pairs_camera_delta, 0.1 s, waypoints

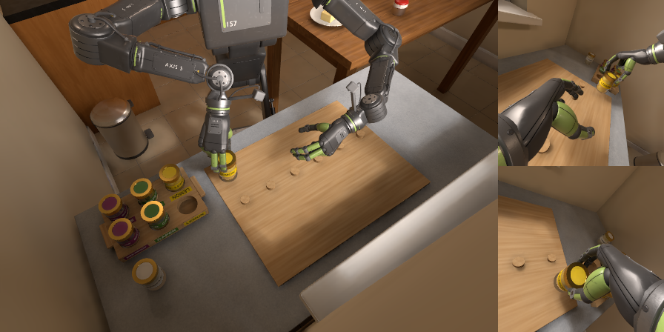R -69 -21 815, 4 56 83, -19 82 -54, 52, tips 17 12 125, 23 80 126, 5 78 125, -10 43 56, -22 42 51. L 150 -74 863, -81 7 58, 31 -80 52, 73, tips 15 -3 124, 24 -91 125, 6 -91 125, -10 -40 65, -21 -39 59. Base. Camera 1650, -4 -55 -83

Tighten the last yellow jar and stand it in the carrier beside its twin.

R: position x=-70 y=+44 z=-32 rotation rx=-1.0 ry=-10.1 rz=-15.4 grip=-15 thumb thumb_x=+0 thumb_y=+18 thumb_z=-2 index index_x=-1 index_y=-10 index_z=-1 middle middle_x=+1 middle_y=-7 middle_z=-1 ring ring_x=+0 ring_y=+0 ring_z=+0 little little_x=+1 little_y=-1 little_z=+0 | L: position x=+23 y=-9 z=-27 rotation rx=+0.0 ry=-0.1 rz=-0.6 thumb thumb_x=+0 thumb_y=+0 thumb_z=+0 index index_x=+0 index_y=+0 index_z=-1 middle middle_x=+0 middle_y=+0 middle_z=+0 ring ring_x=+0 ring_y=+0 ring_z=+0 little little_x=+0 little_y=+0 little_z=+0 | base forward=+0 left=+0 turn_left=+0.0
